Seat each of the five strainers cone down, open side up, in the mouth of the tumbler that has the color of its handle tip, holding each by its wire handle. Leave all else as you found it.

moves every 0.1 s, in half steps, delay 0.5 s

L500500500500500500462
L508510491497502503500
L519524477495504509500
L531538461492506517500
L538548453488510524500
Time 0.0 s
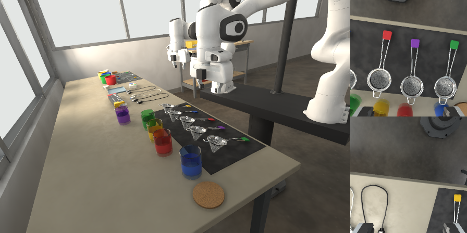C525 R503556550500600500557500418080e596458610 L530556422500600500557500418080e643470444

L540552453486512527500
L542550451486512527500
L540548453486512527500
L539548454485510529500
L538548456486510527500
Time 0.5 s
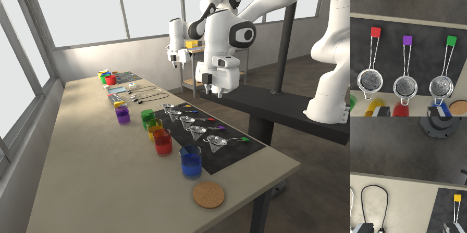C525 R503556550500600500557500418080e596458610 L536564414489599494552501415042e648467444

L538550453487510526500
L535544456488508521500
L529538467492506514500
L516522480495504509500
hold
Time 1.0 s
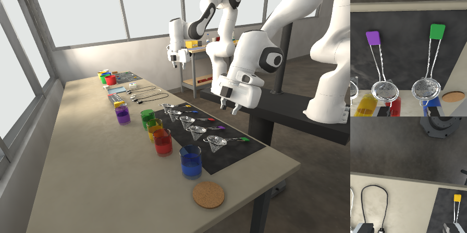C525 R503556550500600500557500418080e596458610 L546576403465592485543501410042e651465442

L501502498
hold
hold
hold
L491526495
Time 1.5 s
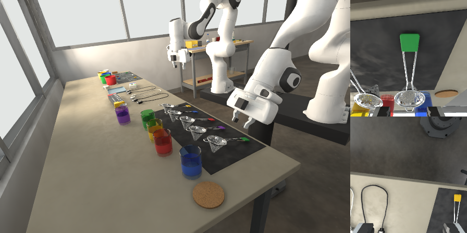C525 R503556550500600500557500418080e596458610 L553585394451585480537500407042e648469434

L483554492
L481568492
L482560493500498500500
L485548493
L491534495499500502460
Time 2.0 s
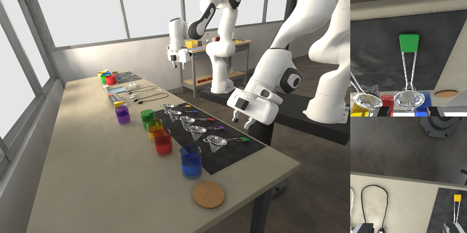C525 R503556550500600500557500418080e596458610 L553585394451585480537500407042e648469434

L495516496499500502460
L497506500500500500460
hold
hold
L500500500500500500479
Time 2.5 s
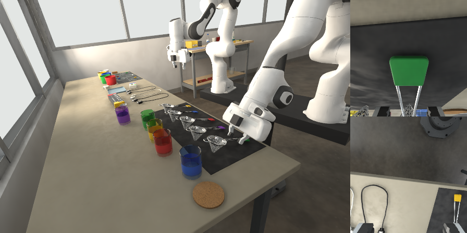C525 R503556550500600500557500418080e596458610 L548600392452585480538500407042e636479429

hold
hold
hold
hold
hold
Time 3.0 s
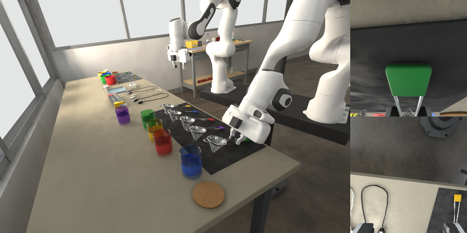C525 R503556550500600500557500418080e596458610 L548602392451585480538500407017e634480429

L500474500
L493446502
L473426512498508496500
L448424523500516490500
L431424532502522488500
L421428534500526487500
L417436536501530486500
L416440538503530484500
L413446538503530484500
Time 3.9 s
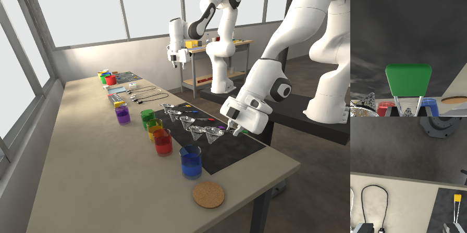C525 R503556550500600500557500418080e596458610 L544590394452586482534499406017e639475431

L406454540501532486500
L404466543501532486500
L402474542500528487500
L405482542502524488500
L410488538502522491500
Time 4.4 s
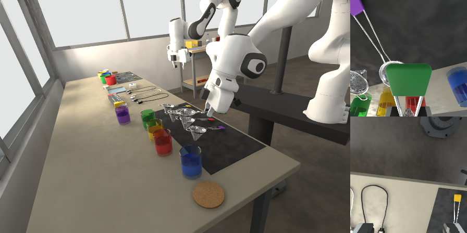C525 R503556550500600500557500418080e596458610 L522573403462592494508497400017e641474431

L426496528499516494500
L446498523500510497500
L470498512
hold
hold
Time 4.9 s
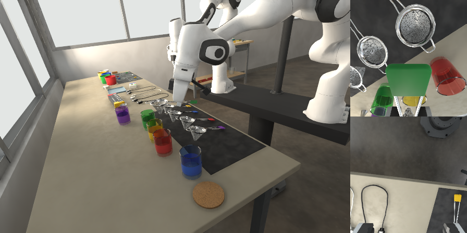C525 R503556550500600500557500418080e596458610 L496565414475597505480499402017e626489429

hold
L490510525
L480522551
L471534574498502499500
R500500500 L470538573499502502500
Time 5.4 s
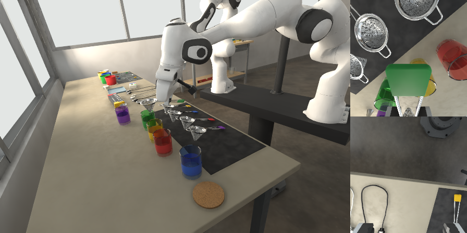C525 R503556550500600500557500418080e596458610 L486565418478597506473500404017e616503432

L475548560
L484556539
L492554517
L497544507
L499530502
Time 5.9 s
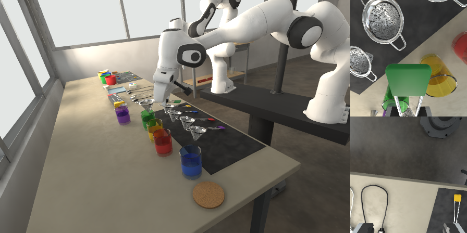C525 R503556550500600500557500418080e596458610 L481570430478597506473500404017e612508436

L500524500500500500520
L500514500
L500504500
hold
hold
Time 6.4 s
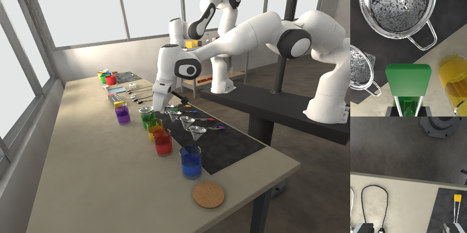C525 R503556550500600500557500418080e596458610 L478583437478597506473500404017e609516440

hold
hold
hold
hold
L502474501
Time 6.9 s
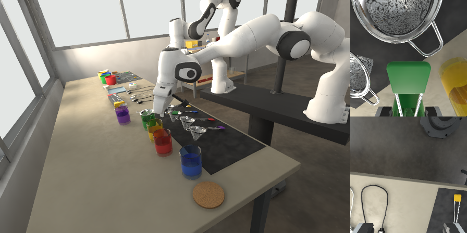C525 R503556550500600500557500418080e596458610 L478585437478597506473500404037e608518440

L503450505500498500505
L518442519499488502500
L538466538499476502500
L546488545500468503500
L544506541500466503500
L541518538500466503500
L540514540499466504500
L538512538497466503500
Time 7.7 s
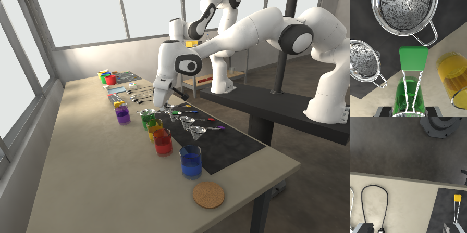C525 R503556550500600500557500418080e596458610 L480577439477597505477499403037e610510440

L537514537499466502500
L538514538500466503500
L540512540500468503500
L543514542499468502500
L543518542499468502495
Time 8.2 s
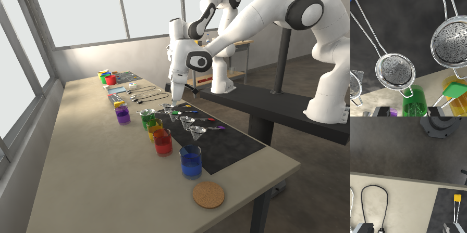C525 R503556550500600500557500418080e596458610 L493578451473596495513499401042e619491448

L542516541499474502500
L535512533499480502500
L519506518
hold
L500500497
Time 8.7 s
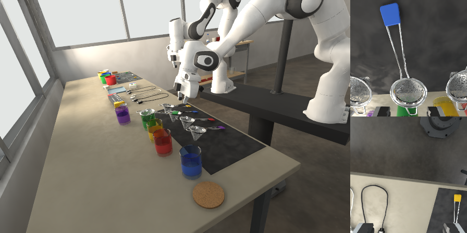C525 R503556550500600500557500418080e596458610 L504582462473595486544500410042e624485458

hold
hold
L500500500500498500500
hold
hold
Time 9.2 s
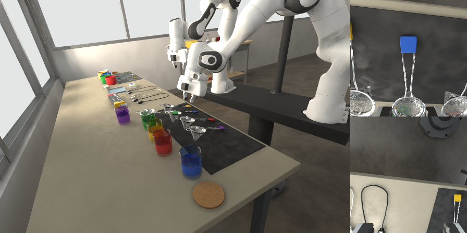C525 R503556550500600500557500418080e596458610 L510584468474595482555500416037e626483461

hold
L486512492500500500505
L473526483
L466544478501500498500
L468546479
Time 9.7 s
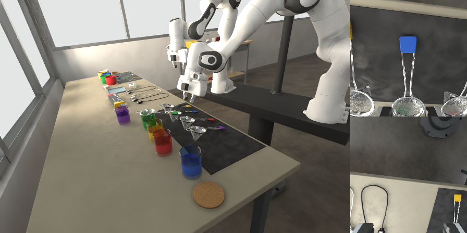C525 R503556550500600500557500418080e596458610 L510584468474595482555500417037e626483461

L474544484500502500500
L483540489
L489530494
L494522495500500500460
L497510497500500500460
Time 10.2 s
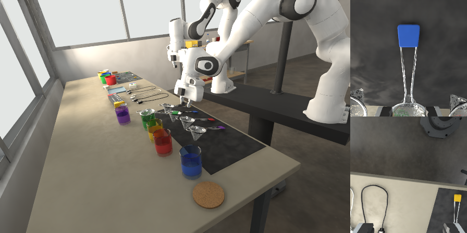C525 R503556550500600500557500418080e596458610 L504591465475595483555500417038e621488460

L498504499500500503460
L498500499500500503500
L500500500500500500500
L500500500500500500475
hold
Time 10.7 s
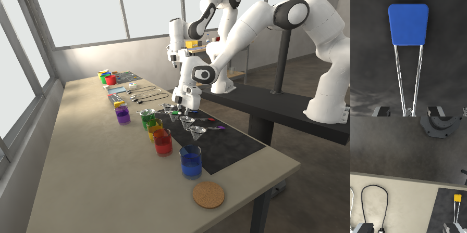C525 R503556550500600500557500418080e596458610 L500599462475595483554499416042e616496459

hold
hold
L500476500
L500446500
L498414499503500497500
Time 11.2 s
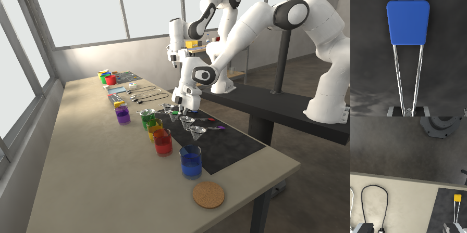C525 R503556550500600500557500418080e596458610 L500599462474595483555500416013e616496459

L501402496502500494500
L501396483503498493500
L504398473503498493500
L505418443506500492500
L508442419506500492500
L509470399505498491500
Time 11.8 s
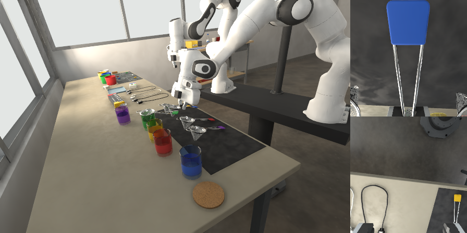C525 R503556550500600500557500418080e596458610 L500589462474595484554500416013e619491458

L510484395506498489500
L512492392508500491500
L514496390506500492500
L512498392505498491500
L510500395505498491500
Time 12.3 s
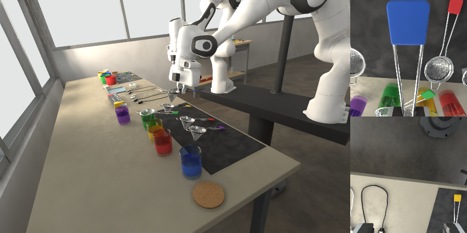C525 R503556550500600500557500418080e596458610 L502566450481597487554500416013e626483453

L509502392505498491500
L511502391505498491500
L512502392506498492500
L514504393505500494500
L510504398504500495500
